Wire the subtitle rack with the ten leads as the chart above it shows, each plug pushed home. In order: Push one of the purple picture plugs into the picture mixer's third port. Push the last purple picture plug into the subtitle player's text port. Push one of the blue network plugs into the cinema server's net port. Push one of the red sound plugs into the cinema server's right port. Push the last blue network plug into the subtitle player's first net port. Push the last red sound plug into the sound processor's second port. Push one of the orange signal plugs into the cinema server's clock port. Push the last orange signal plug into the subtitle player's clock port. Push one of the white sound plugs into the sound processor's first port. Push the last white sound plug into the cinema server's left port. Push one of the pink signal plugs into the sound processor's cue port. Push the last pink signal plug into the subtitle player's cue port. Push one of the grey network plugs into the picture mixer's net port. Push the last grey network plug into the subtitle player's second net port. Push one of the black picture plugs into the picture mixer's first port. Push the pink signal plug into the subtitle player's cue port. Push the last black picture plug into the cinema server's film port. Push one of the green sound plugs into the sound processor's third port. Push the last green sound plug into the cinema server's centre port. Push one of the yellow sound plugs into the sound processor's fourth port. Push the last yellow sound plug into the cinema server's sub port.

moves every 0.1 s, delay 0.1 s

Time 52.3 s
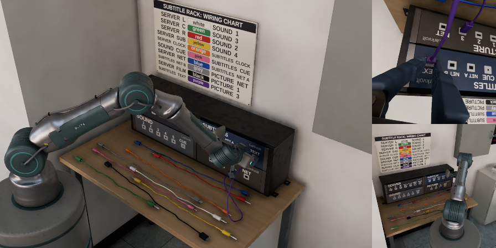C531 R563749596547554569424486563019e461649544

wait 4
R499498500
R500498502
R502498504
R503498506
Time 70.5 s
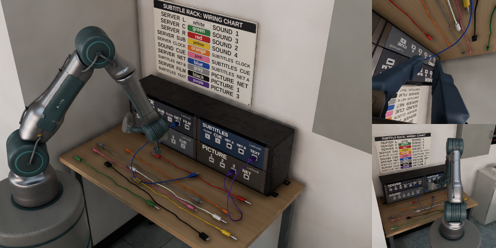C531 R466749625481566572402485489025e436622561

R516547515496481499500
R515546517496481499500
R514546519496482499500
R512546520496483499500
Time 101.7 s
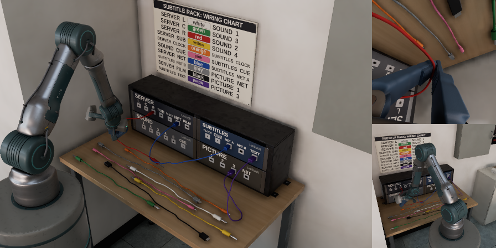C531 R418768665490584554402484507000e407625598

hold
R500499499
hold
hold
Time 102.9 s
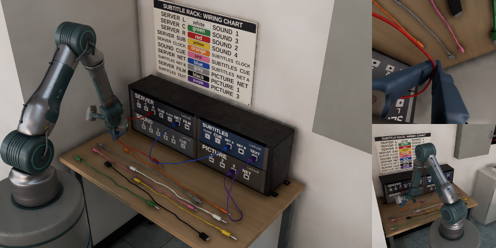C531 R419768665490584554402484507000e407625598

hold
R502492497501501500500
R504485495502502500500
R506476492502503500500
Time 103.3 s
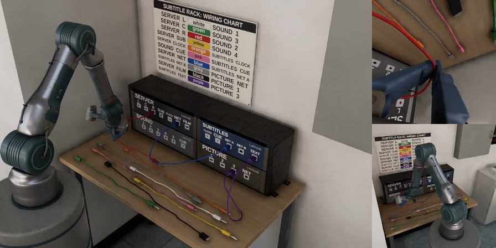C531 R419767664491583554402484508000e406623596

R506471490502503500500
R506467491502503500500
R504467491501503500500
R503467493501503499500
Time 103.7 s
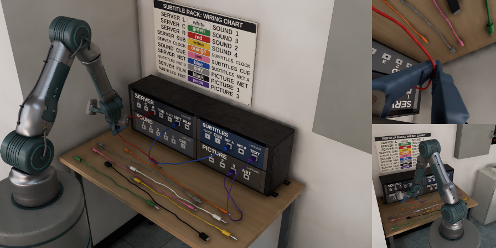C531 R422755661493582557402484512000e403615587

R502466493502503499500
R501466494502503500500
R501467495502503500500
R500471496501503500500
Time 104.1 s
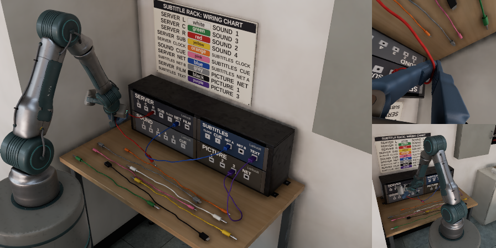C531 R423743659496581559402484515000e399609579

R499477497501502500500
R498487499501501500500
R499495499
hold
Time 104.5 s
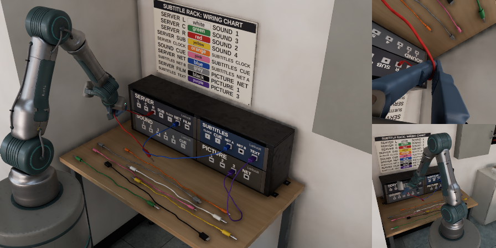C531 R423734658498580560403484518000e395605572

R499498499
hold
hold
hold
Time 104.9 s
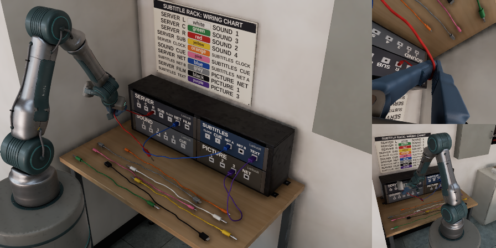C531 R423734658498580560403484518000e395605572

hold
hold
hold
hold
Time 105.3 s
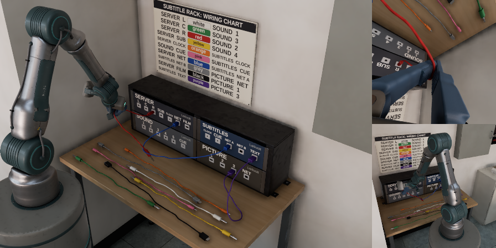C531 R423734658498580560403484518000e395605572

R505494498499499500500
R512489496499498500500
R521485494498498500500
R526484492498497500500
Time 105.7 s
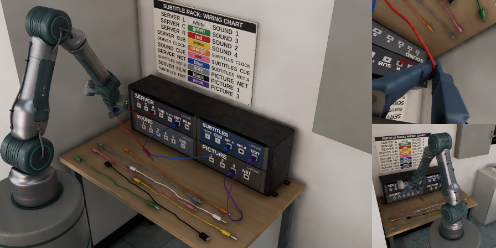C531 R426732657497580559403484516000e396604569

R529483492497497500500
R530484492497497500500
R531485492497497500500
R531487492497497499500
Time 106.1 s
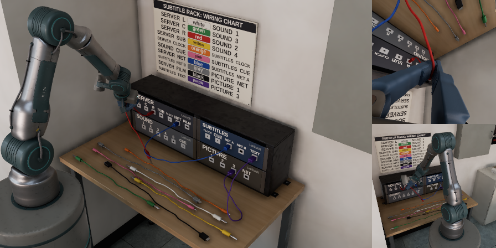C531 R438726654494583556402484513000e399604567

R532488493498497499500
R531489493498497500500
R527491493498498500500
R521492494498498500500
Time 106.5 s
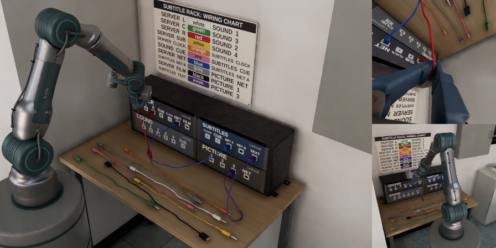C531 R451722652491585552402484509000e405606567

R511493496
R505493497
R500494497
hold
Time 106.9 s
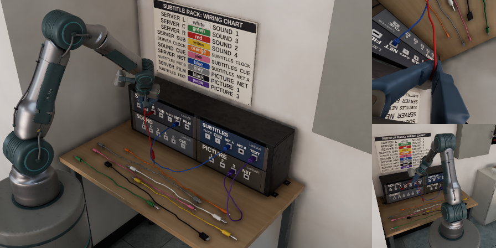C531 R455722651490586550402484507000e407607567

hold
hold
hold
hold
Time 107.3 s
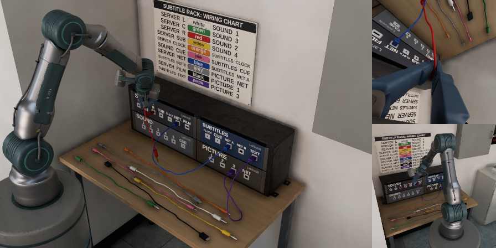C531 R455722651490586550402484507000e407607567

hold
hold
hold
hold
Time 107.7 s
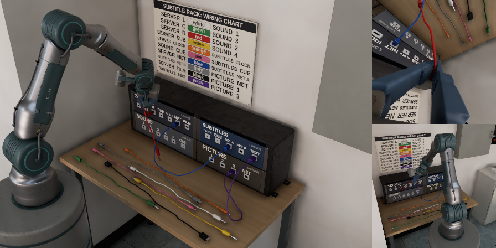C531 R455722651490586550402484508000e407607567

hold
hold
hold
hold
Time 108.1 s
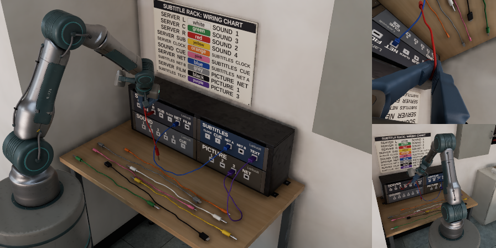C531 R455722651490586550402484507000e407607567

hold
hold
hold
hold
